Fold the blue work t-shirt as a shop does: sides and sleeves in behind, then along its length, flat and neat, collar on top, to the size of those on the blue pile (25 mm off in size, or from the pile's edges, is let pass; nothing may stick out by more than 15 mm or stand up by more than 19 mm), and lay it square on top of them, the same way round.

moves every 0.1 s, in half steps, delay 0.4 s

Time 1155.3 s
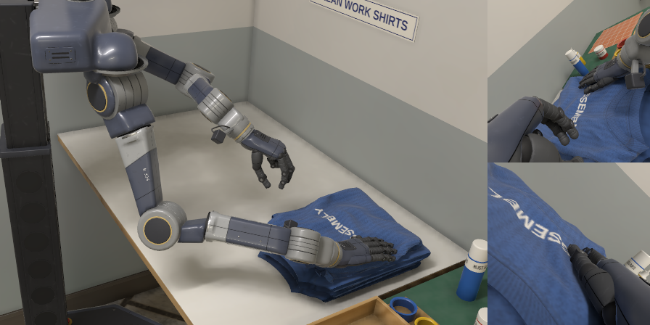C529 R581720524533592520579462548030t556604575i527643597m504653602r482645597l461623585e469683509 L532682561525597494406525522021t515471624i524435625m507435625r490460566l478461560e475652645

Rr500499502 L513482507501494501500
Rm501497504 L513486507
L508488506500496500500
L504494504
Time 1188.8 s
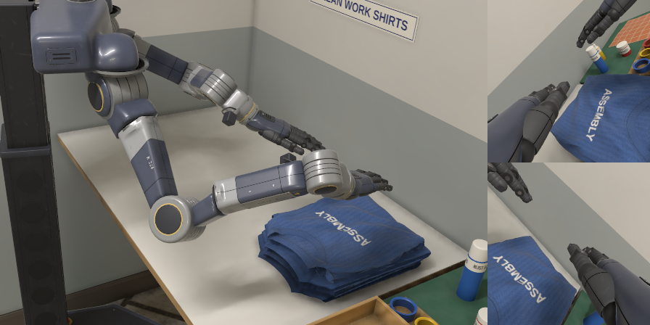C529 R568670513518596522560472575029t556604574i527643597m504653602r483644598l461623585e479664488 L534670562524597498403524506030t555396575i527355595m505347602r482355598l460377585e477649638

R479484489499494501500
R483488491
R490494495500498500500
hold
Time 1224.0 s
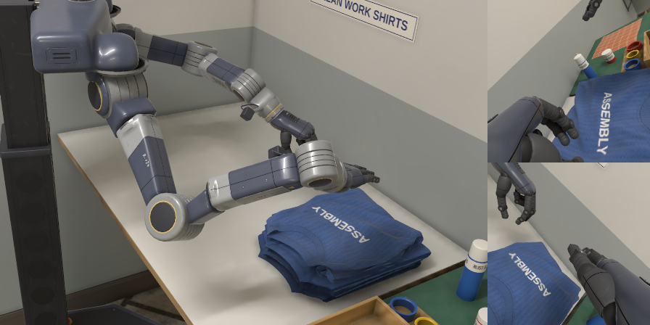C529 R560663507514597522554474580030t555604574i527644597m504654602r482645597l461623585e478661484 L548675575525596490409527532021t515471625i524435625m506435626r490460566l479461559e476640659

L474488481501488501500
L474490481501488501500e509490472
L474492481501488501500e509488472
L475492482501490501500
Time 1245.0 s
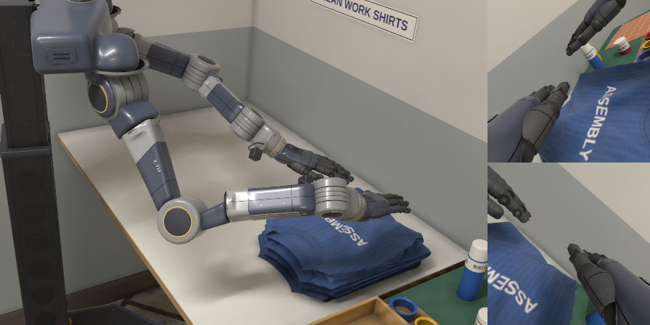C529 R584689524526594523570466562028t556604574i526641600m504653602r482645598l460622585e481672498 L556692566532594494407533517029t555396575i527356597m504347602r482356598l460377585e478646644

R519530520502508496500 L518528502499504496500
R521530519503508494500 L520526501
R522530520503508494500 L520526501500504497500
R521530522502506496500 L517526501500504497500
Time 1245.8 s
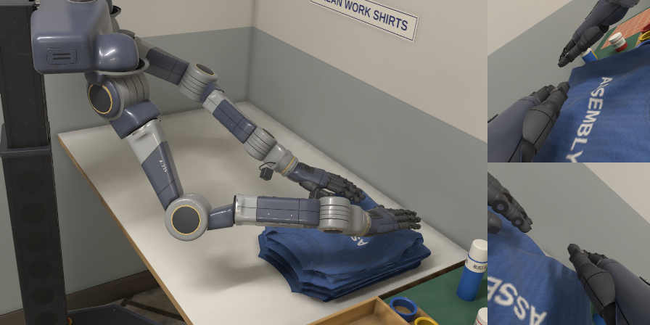C529 R595704532533592523576460552029t556604574i526641600m504653602r482645598l460622585e483675507 L566705566536593491410537522029t555396575i527356597m504347602r482356598l460377585e476651638

R501530504 L499526501e496504484
R500526503 L496524501
R497526503 L497522503
R497526503 L496522501
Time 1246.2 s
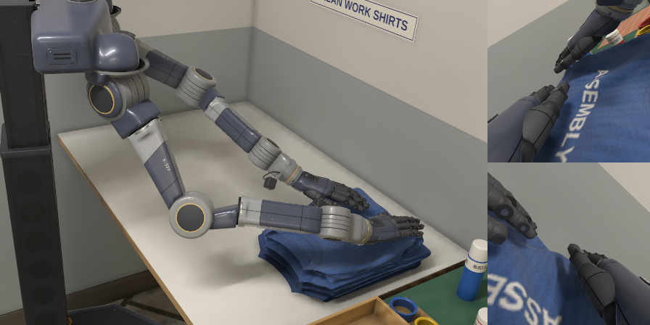C529 R599711536536591522577458548029t556604574i526641600m504653602r482645598l460622585e484675509 L569712566537592490411538524029t555396575i527356597m504347602r482356598l460377585e476653634

R497526503 L497520503
R499524501 L499518501
R497524500i501503496 L497518500
R497518500i501503496 L496514501
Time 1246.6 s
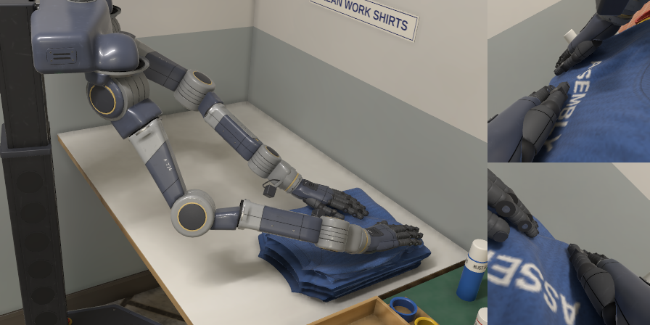C529 R599717536537590522577457547029t556604574i526641600m504653602r482645598l460622585e485676512 L569717566537592490411539525029t555396575i527356597m504347602r482355598l460377585e475654631

Rt499500501
R499512501t499500502i501502496
R500512500i501502496 L499506501i500502502m500502503r500502503l500501501
Ri501502495r501499500
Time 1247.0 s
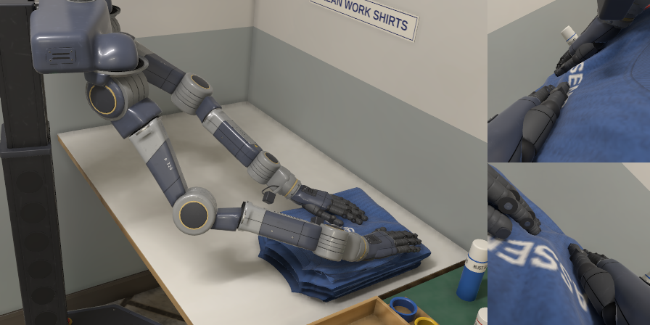C529 R600722536538590523577456547029t556604573i526643598m504653602r482645597l460622585e486676513 L569721566538592489411539525030t555396575i526356596m504346601r482354596l460377585e473656628

R499510499t499499503i501502495m501500501 Lr500503504
Ri501503494 Lt501500499i501502502m501503503
Ri501503493r500500501 Li501502503m501503503r500503504
Rt500499503i501504492m500500499 Lm500503503r500504504
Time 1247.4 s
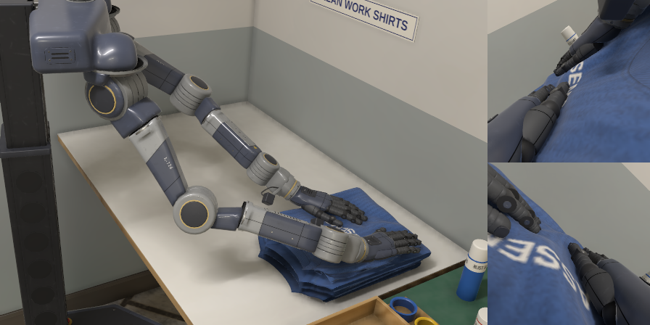C529 R600722536538590523576455547030t557604573i527644596m504654602r482645597l460622585e487675514 L569722566539592489412540525031t555396575i526355595m504345600r482353595l460377585e473656628

Rt497499503i500502496
Ri499498503m500501498 Li500502502m500503504r500503503
R499512499t497500503i499495508m500501498 Li500502502r500503503
Rt496500503m500501497 Lt500500501
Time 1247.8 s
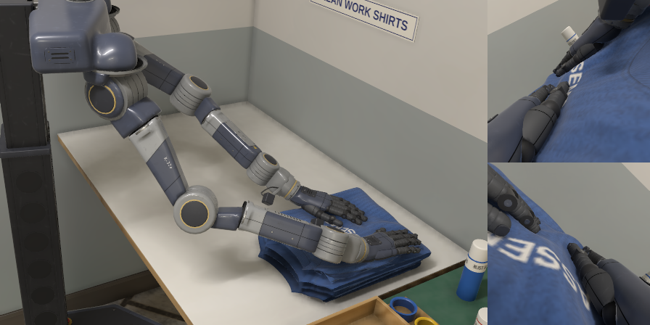C529 R600722536538590523576455547032t557604574i527647593m505654602r483645597l460622585e487675514 L569722566539592489412540525030t556396574i527356596m505346601r482354596l460377585e473656628

Rt492501503m500501497
R499512499t495500503i500499502m500501496
Rt498499502i500499502 Lm500503503
Rm500503494r499499500 Lr500504504
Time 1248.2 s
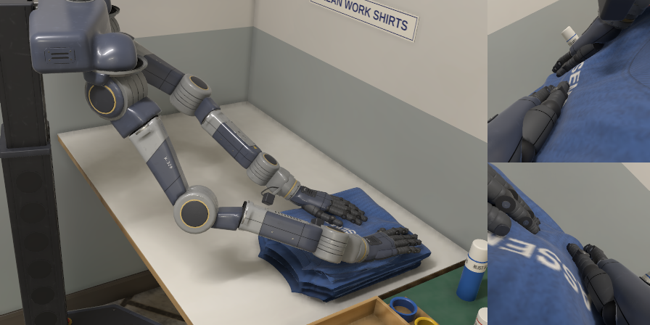C529 R600722536538590523576455547032t557603574i527646593m505653603r483645598l460622585e487675514 L569721566539591489412540525030t556396574i527356597m505346602r482355597l460377585e473656628

Rm500501499
Rm500500502
R497510500t499499503i499499501m500498504 Lr500503504
R497502500m500498503 Li500502501
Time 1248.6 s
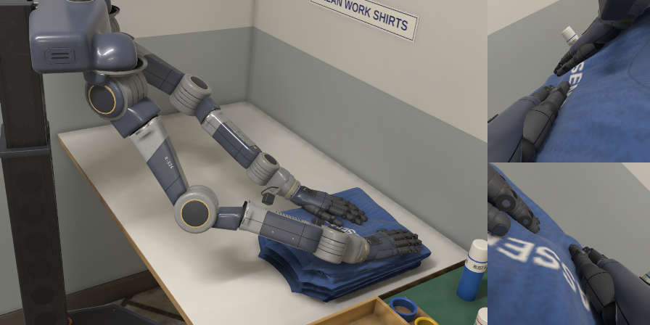C529 R600722536538590523576455547030t555604574i527645596m505654601r483645598l460622585e487675514 L569721566539591489412540525030t556396575i527357597m505346602r482355597l460377585e473656628

R497494500
R497488500t499499502i499498501r500501500
R497482500 Lm499503503
R497476500t499500500i500500499 Li500502502l500500501
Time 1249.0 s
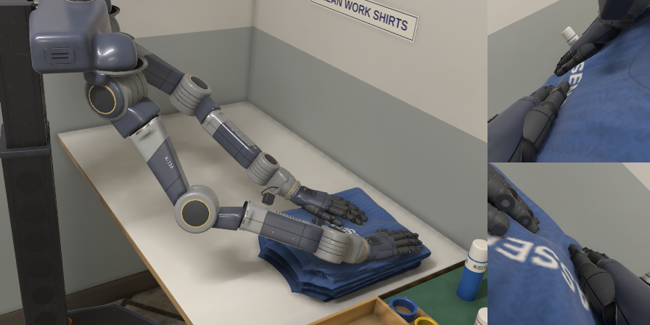C529 R600722536538590524576456547031t555604574i527644596m505655600r482644597l460622585e487675514 L569721566539591489412540525029t556396575i527357597m505347602r482355597l460377585e473656628

R499476501 Li500502503
R500478500t500501499i501501500
R497480500t501501498
R490482498i500500501 Li500501502
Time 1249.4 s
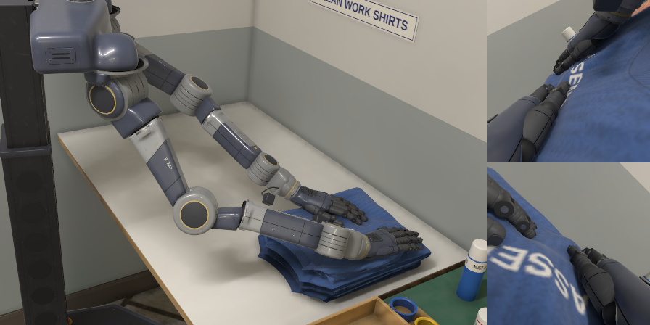C529 R600720536537590523577457547030t555603576i526642598m505654602r482645597l460622585e486675513 L570721566539591489412541524029t556396575i527357596m504347602r482355598l460377585e473656628

R483486497 Lm500502503
R476488492 Ll500500499
R469494491499500501500i500500499e476510487 Li501501501l500500499
R466498490 Lr501503503l500500499
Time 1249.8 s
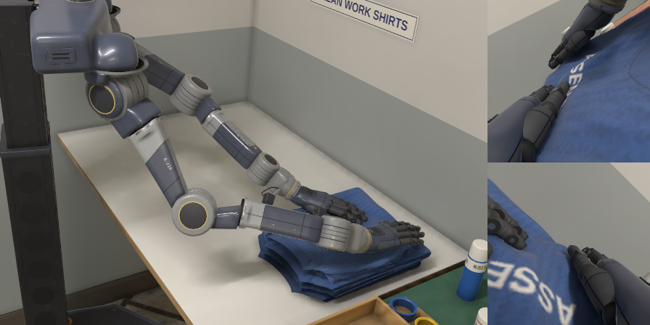C529 R600715535537590522577457547030t555604576i527643597m505654602r482645597l460622585e486675511 L570721566539591489412541524029t556396575i527357597m504347602r482355598l460377586e473656628

R469500491500500503500 Ll500501499
R478502494 Lm500503502l500500499
R487506498 Ll500498495
R494510500 Ll499497494
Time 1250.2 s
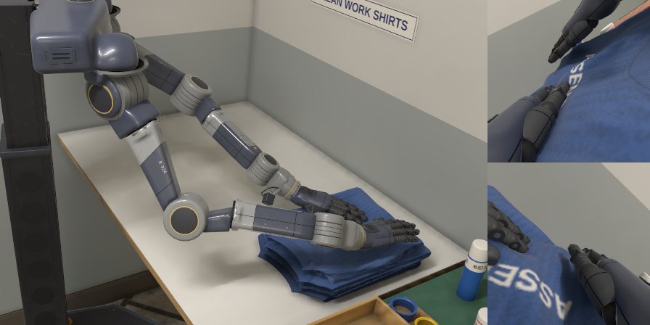C529 R595713534537590522577457547029t555604574i527643598m505654602r482645597l460622585e481678509 L569721566539591489412541525029t556396575i527357597m504347602r482355598l460378587e473656628

R497514500
R497518500 Lm500502503l499498496
R499522501 Lr500503503l500501502
R497524503 Ll501502504
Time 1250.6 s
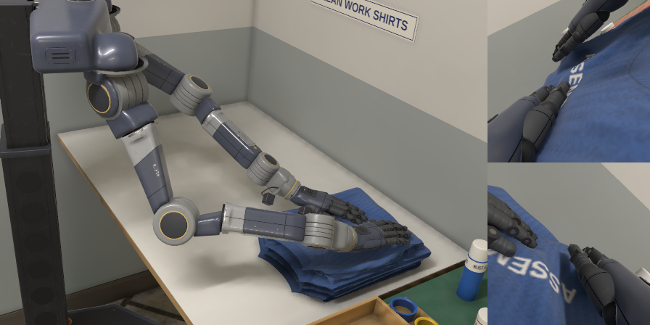C529 R590714532536591522578458547029t555604574i527643596m505654602r482645597l460622585e477680509 L570721566539591489412541525029t556396575i527357597m505347602r483355598l460378587e473656628

R497524503
R499522501 Ll500501502
R499520501i500500501r501499500
R499514501 Li500502501r500503504l500499500
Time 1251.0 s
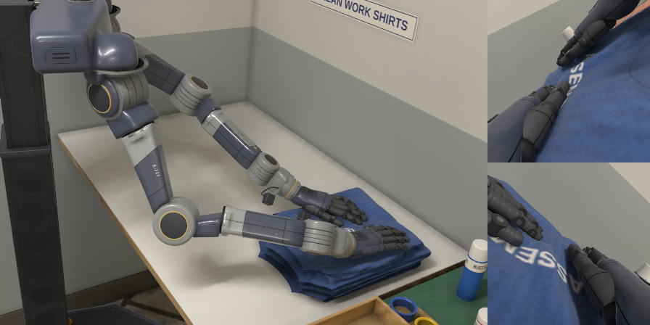C529 R590718532535591522578458547029t555604574i527643596m505654602r482645597l460622585e477680510 L569722566539591489412541524030t556396575i527357597m505346601r483355597l460376582e473656628

Rt501500500i500498503 Lm499503503
Rm500498502r500499502
Rt501499501i500497504m500498503
hold
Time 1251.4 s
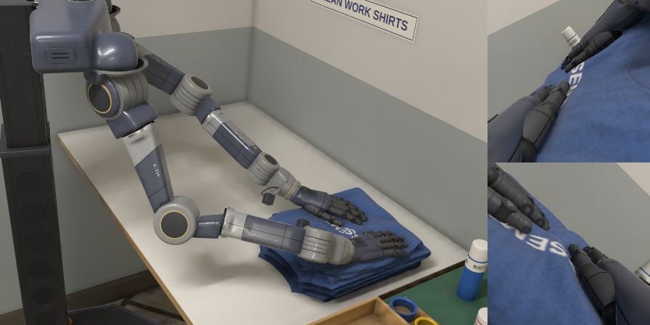C529 R590722532536590522577457547030t555604574i527645595m505654600r482646597l460622585e477681511 L569721566539591489412540524030t556396575i527357597m505346602r482355597l460377585e473656628

Ri500496504m499497504r500498502 Li500502502
Lr500504504
Rr500498502 Li500502503m500503504l500501499
hold
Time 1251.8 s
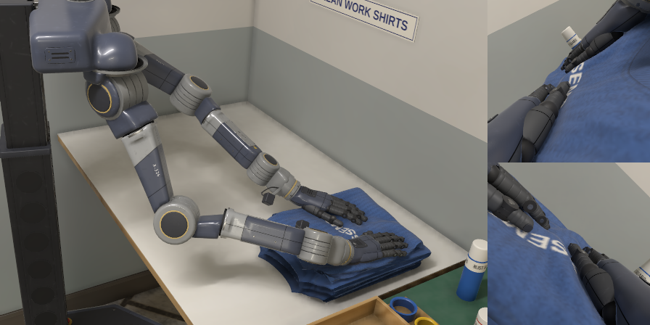C529 R591722532537590523577457547031t556604574i527645595m505655600r482646596l460623585e477681511 L569721566539591489412540524029t556396575i527357596m504347602r482355597l460377585e473656628

Rm500497503 Li500501503l500500499
Ri500497504 Li500501502l500499497
Lr501503503l500501499
Li500500499m500503503l500500498
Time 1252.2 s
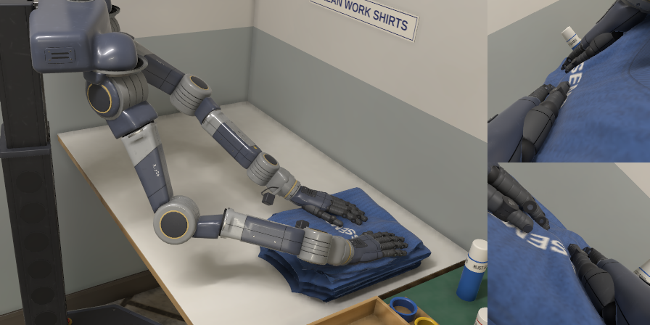C529 R591722532537590523577456547030t556604574i527644596m504654602r482645597l460623585e477681511 L569721566539591489412540525029t556396575i527357597m504347602r482355598l460377585e473656628

Ri500496504 Li500500499l500499496
Rt500499501 Li500499498l499495491
R496504501 L496504501i500498498m500502502l499496491
R496496501m499497503 L496496501i500498497l499498496
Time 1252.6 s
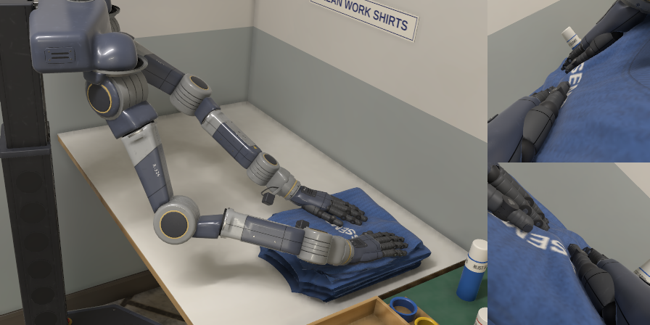C529 R591722532537590523577456547030t556604574i527644596m504654602r482645597l460623585e477681511 L569721566539591489412541525029t556396575i527358599m504347602r482356598l460378587e473656628

R497488503 L497486503i500498496l500499500
R497478500 L497478503i500498496r500502503l500502504
R497470500 L496474501i500498497m500501501r500501502
R497464500t500501500i500499501m500501500r500501499 L496472501m500499499r500499500l500502503
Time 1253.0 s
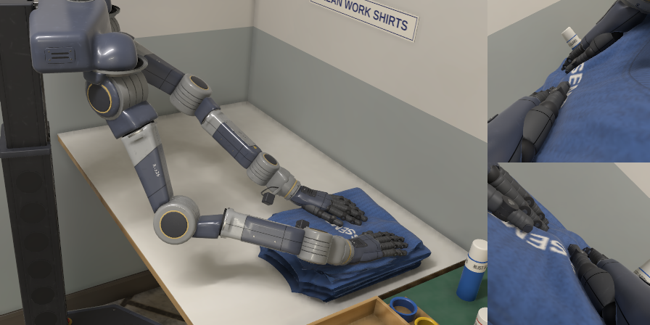C529 R591722532537590523577456547030t555604575i527643597m504653602r482645598l460623585e477681511 L569721566539591489412541525029t556396575i527358599m504347602r483356598l460375581e473656628

R496464501499500501500i500502498m501502498 L494468503i500499498m500498498r500498498l501502503
R496464501i500503497 L494466503r500498497l501502503
R494462497499498501500 L493468501r500498497l501501502
R490460495497496503500m500501499e506488480 L489468500501496501500r500498498e508482512
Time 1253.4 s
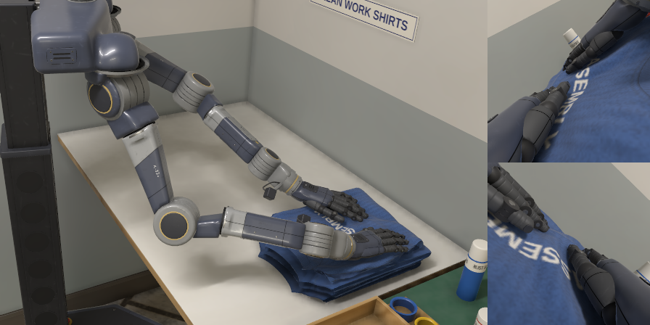C529 R591718532536591522578458547028t556603575i527641600m504651604r482644599l460623585e476681510 L569717566538592490411539525028t556396575i526357598m504349604r483357600l460376582e474655631

R487458493497496503500 L483466499501496504500l500499500
R485458490498498504500 L479464498500496503500r499497497
R483458488498496504500 L475466499500496503500r499498497
R483458488497492503500 L475466499500496503500l500500499
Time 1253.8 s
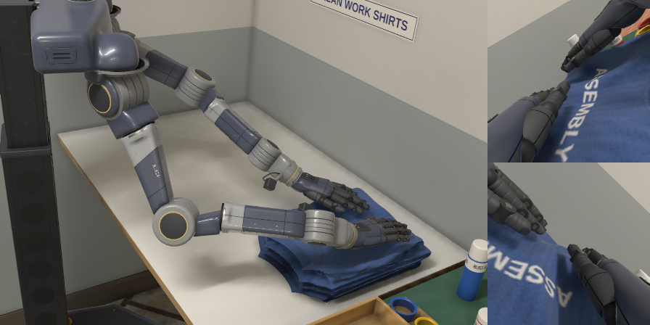C529 R590710532535591522578459548029t556604575i527643597m505653603r482645598l460623585e476680508 L569711566537592490411539525028t556396575i526359600m504347602r483357600l460378586e475653635

R483458488497490503500 L475464499501496504500l500501500
R482460490498490504500 L476464498501496504500r500499498l500500499
R482460487499490501500 L475466496500496503500r500499498
R481460485499490501500 L473466498501496501500r500498497e505484509
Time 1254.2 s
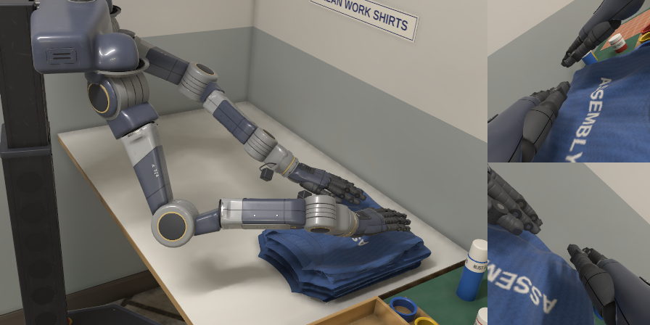C529 R587702529532593521577462551030t556604575i527643597m505653602r482645598l460623585e476678504 L565704565536593491410537522028t556396575i526359600m504347602r482355598l460377585e477650639

R478460485497490503500 L473466501503494503500r500498497
R478460485497490503500 L475466499501494504500
R476462484497488503500 L473468498500496506500
R476462484499488501500 L472466499500496503500
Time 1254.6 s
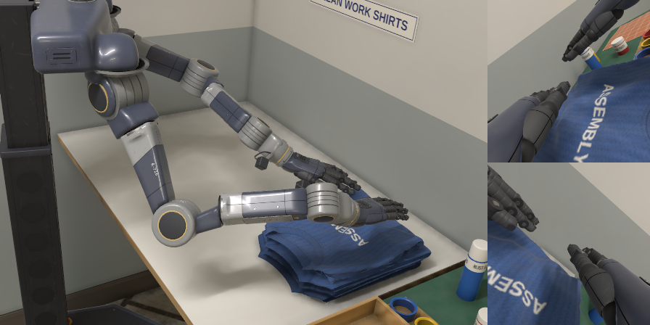C529 R584693526528594521574465557030t556604575i527643597m505653602r482645598l460623585e478675501 L560696565534594492408534519028t556396575i526359600m504347602r482357600l460377585e477648641

R474462484500490503500 L470468498500496503500
R474464484498490504500 L470468498501496504500
R475466482497490503500 L472470499501496504500
R475466482499490501500e501480477 L472472499500496503500e507484499
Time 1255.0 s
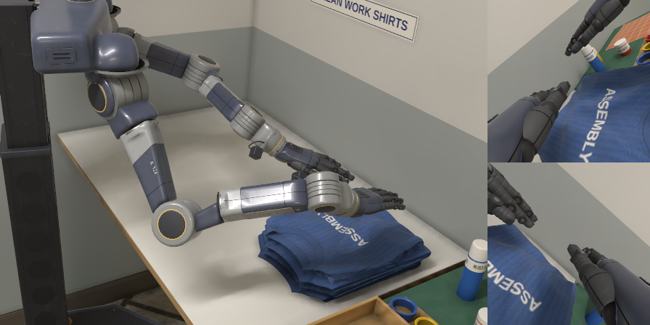C529 R579685523525594521570467564030t556604575i527643597m504653602r482645598l460623585e479672497 L554689564531595494406532516028t556396575i526359600m504347602r482358601l460377585e478645643

R472468482499490501500 L472472499500496503500
R472470482497492503500 L472472499
R474472484497492503500 L472474496501496504500
R474472484499492501500 L473476498
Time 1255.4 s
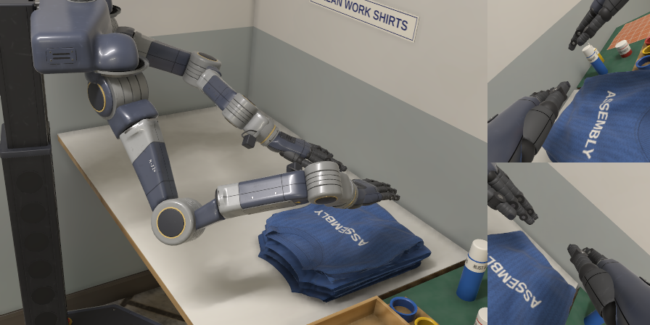C529 R574678519522595522565469569030t556604575i527643597m504653602r482645598l460623585e479669493 L548683563529596496405529513028t556396575i526359600m504347602r483358601l460377585e479643643

R475474482500492503500 L473476498501498501500
R475476482500492503500 L475480499500496503500
R476478484497492503500 L476482498500496503500
R476482487497494503500 L476482498501498501500
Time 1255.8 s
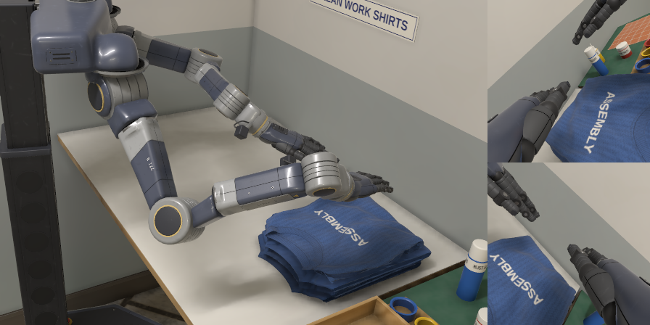C529 R569671514519596522561471574030t556604575i527643597m504653602r482645598l460623585e479666489 L543677563527596497404527510028t556396575i526359600m504347602r483358601l460377585e480640643

R478482488499494501500 L477482499501498501500
R481484488499494501500 L480484499
R486488491 L486490500500498503500
L493496501
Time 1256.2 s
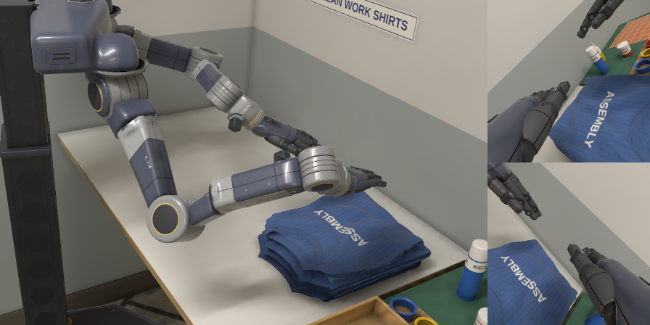C529 R564666510516596522557473578030t556604575i527643597m504653602r482645598l460623585e479663486 L537673562525597498404526507028t556396575i526359600m504347602r483358601l460377585e480639642

L497498503500500500500
R497498503
hold
R500502503
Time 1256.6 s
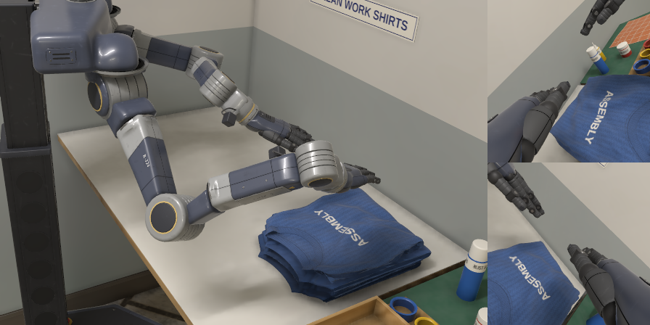C529 R560664507514597521554474580030t556604575i527643597m504653602r482645598l460623585e478661485 L534670562524597498403524506028t556396575i526359600m504347602r483358601l460377585e481638642

R505508506501502499500
R511514509501504499500
R512516510501506499500
R514518512501506499500
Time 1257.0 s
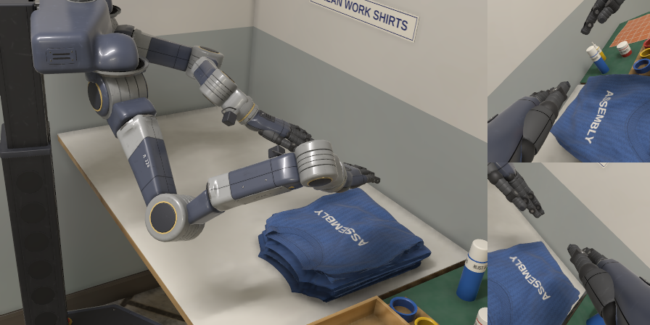C529 R560663508514597521554474580030t556604575i527643597m504653602r482645598l460623585e478661485 L534670562524597498403524506028t556396575i526359600m504347602r483358601l460377585e481638642

R515520513502506496500
R517522515502506496500
R517524515501508499500
R517524515501508499500
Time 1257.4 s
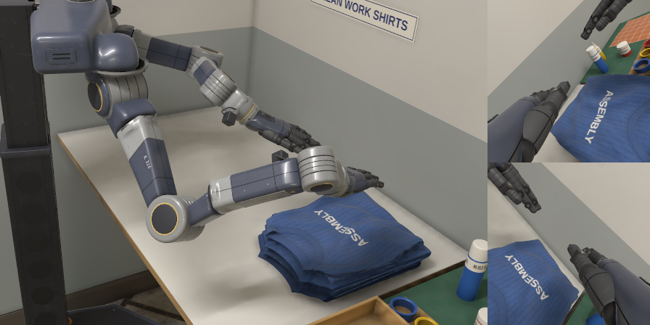C529 R563667509516596522556473578030t556604575i527643597m504653602r482645598l460623585e478663486 L534670562524597498403524506028t556396575i526359600m504347602r483358601l460377585e481638642

R518526516503508497500
R518528516502508496500
R518530516502508496500e495512510
R518532516503510497500
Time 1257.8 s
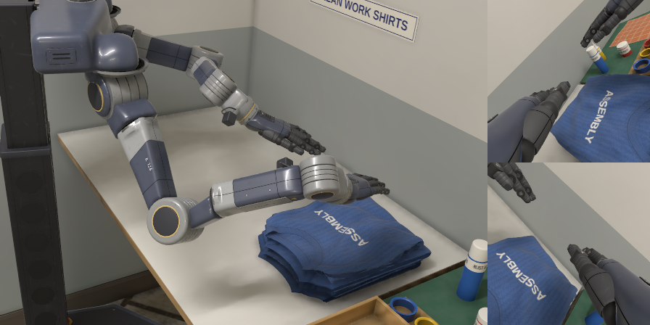C529 R567672512518596523560471574030t556604575i527643597m504653602r482645598l460623585e478666489 L534670562524597498403524506028t556396575i526359600m504347602r483358601l460377585e481638642

R518532516503510497500
R519532518502510496500
R519532518502510496500
R518534519503510497500
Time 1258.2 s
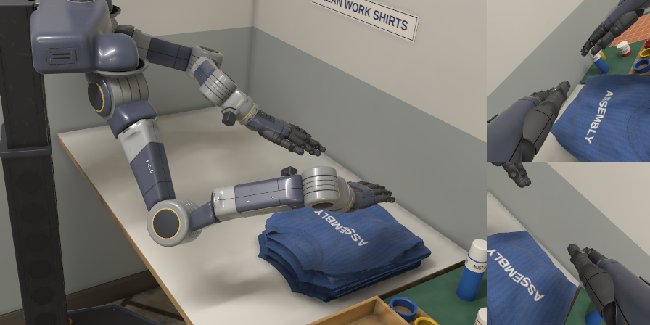C529 R572679515522595523564468570030t556604575i527643597m504653602r482645598l460623585e477669492 L534670562524597498403524506028t556396575i526359600m504347602r483358601l460377585e481638642

R516534517503508497500
R516536517502508496500
R516536517503510494500
R515536519504510496500
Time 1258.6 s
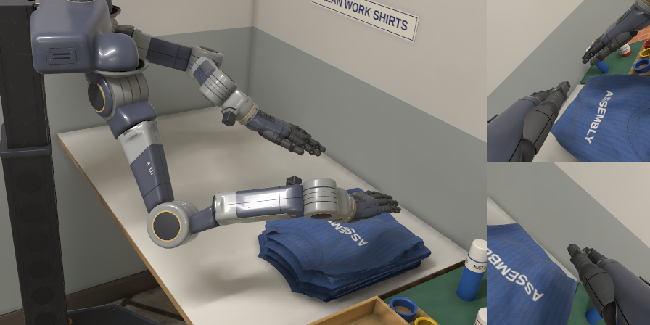C529 R577687519525594523568466564030t556604575i527643597m504653602r482645598l460623585e477673496 L534670562524597498403524506028t556396575i526359600m504347602r483358601l460377585e481638642

R515534519503510497500
R514534517502510496500
R514536517502510496500
R515536519502508496500
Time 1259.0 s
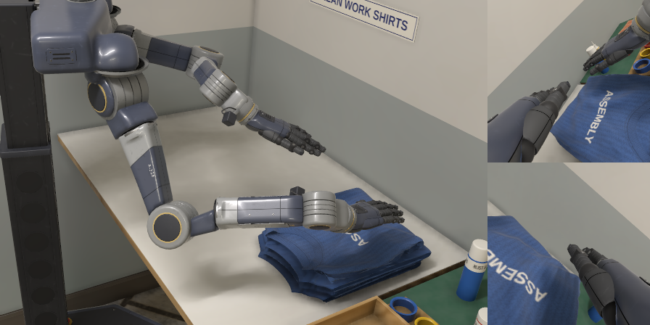C529 R581695523529593524572463559030t556604575i527643597m504653602r482645598l460623585e476676500 L534670562524597498403524506028t556396575i526359600m504347602r483358601l460377585e481638642

R514534520502506496500
R511534520502508496500
R508532517502508496500
R505532511502506496500
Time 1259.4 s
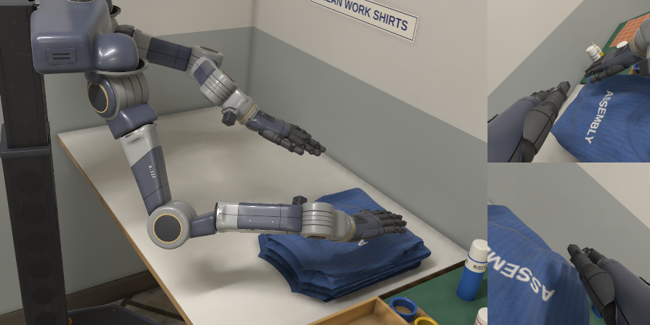C529 R585703526533592523575460553030t556604575i527643597m504653602r482645598l460623585e475679504 L534670562524597498403524506028t556396575i526359600m504347602r483358601l460377585e481638642

R501532507502504496500
R500530503
R499530501
R497528503
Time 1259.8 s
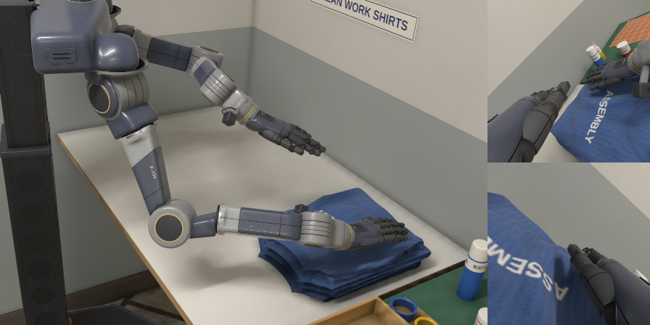C529 R588711530536590523577457548030t556604575i527643597m504653602r482645598l460623585e474681508 L534670562524597498403524506028t556396575i526359600m504347602r483358601l460377585e481638642

R497526503e504498499
R497524503
R497522500
R497518503
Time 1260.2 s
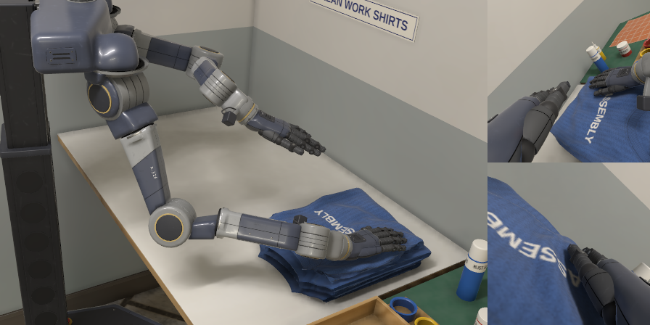C529 R589718530537590523577456547030t556604575i527643597m504653602r482645598l460623585e474682510 L534670562524597498403524506028t556396575i526359600m504347602r483358601l460377585e481638642

R497514503
Ri500498503
Ri500497504m500498502
R500510503498500504500
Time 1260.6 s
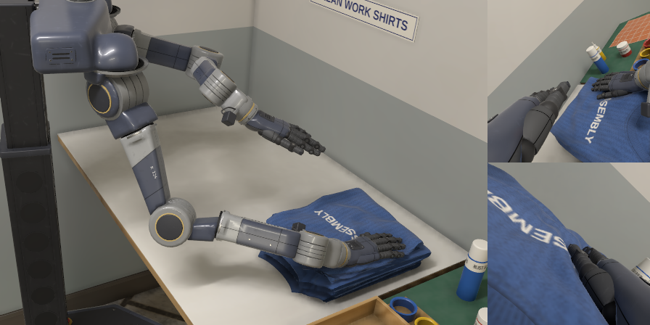C529 R589722531539589523576455546031t555604574i527645595m504655601r482646597l460623585e474682511 L534669562524597498403524506028t556396575i526359600m504347602r483358601l460377585e481638642

R501510504i500496504m500497502r500498502
R500510506i500496504m499497503
R501510507i500496504r500498502
R503512506i500496504
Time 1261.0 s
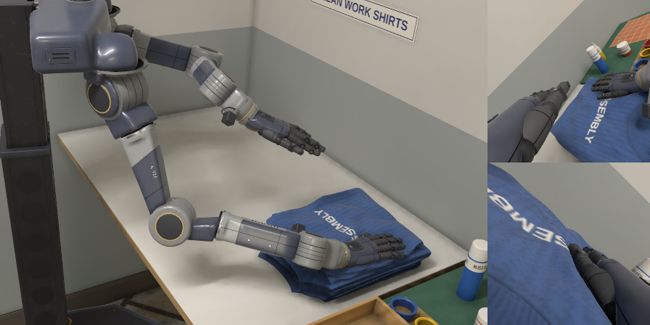C529 R589723531539589523576454546031t555604574i527645595m505655601r482646596l460623585e474682511 L534670562524597498403524506028t556396575i526359600m504347602r483358601l460377585e481638641

R503512506i500496505
R501510507
R501510507
R504512507
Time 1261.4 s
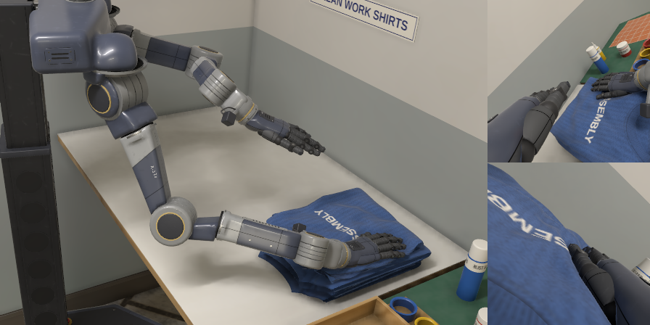C529 R590723531539589524576454546030t556604574i527644596m504653601r482645597l460623585e475682511 L533670562524597498403524506028t556396575i526359600m504347602r483358601l460377585e481638641

hold
Ri499496504r500499502
hold
hold
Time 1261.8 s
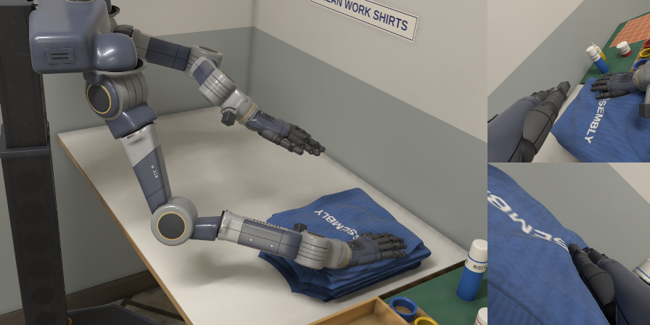C529 R590722531540589524576454546029t556604574i527644597m504653602r482645597l460623585e476682511 L533670562524597498403524506028t556396575i526359600m504347602r483358601l460377585e481638641

hold
Rm500499502
hold
Rr500499501
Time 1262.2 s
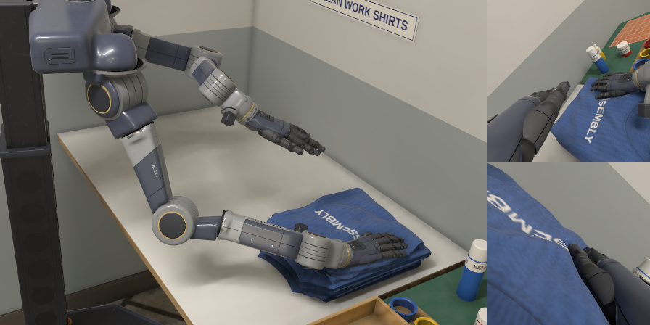C529 R591723532540589524576453546029t556604574i527643597m504653602r482645598l460623585e476681511 L533670562524597498403524506028t556396575i526359600m504347602r483358601l460377585e481638642

Rm501498502
Rt499499501
Ri500496505
hold
R500512506
hold
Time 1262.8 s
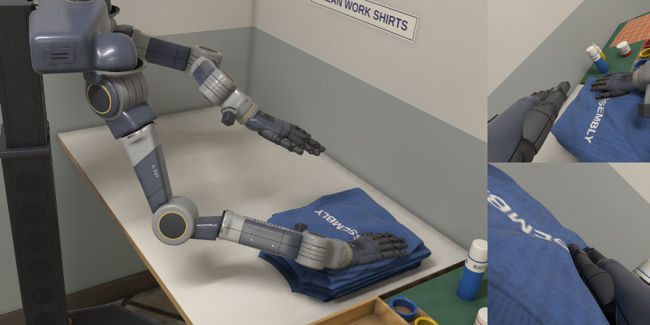C529 R591722532540589524576453546029t556604574i527643597m504653602r482645598l460623585e476681511 L533670562524597498403524506028t556396575i526359600m504347602r483358601l460377585e481638642

R500510506t499500501r500499500
R498502504m500499502
R497492506t499501501r500499500
R498484504i499497503
R498476504497500503500m500499501
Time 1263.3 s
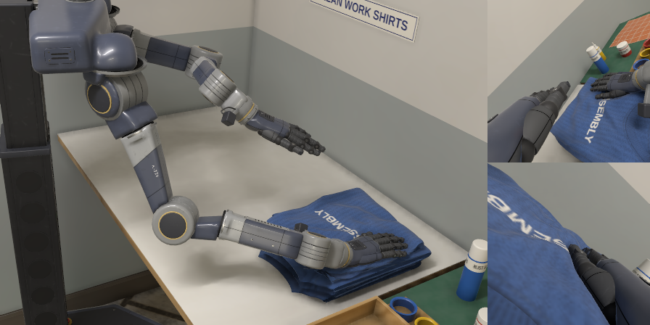C529 R591722532540588524576453546030t555603574i527643597m504653602r482645598l460623585e476681511 L533669562524597498403524506028t556396575i526359600m504347602r483358601l460377585e481638642

R497470503t500500499i500499501
R496466501t501500499i500501499m500501498r500501500
R496462498499498501500i501503497
R496460498
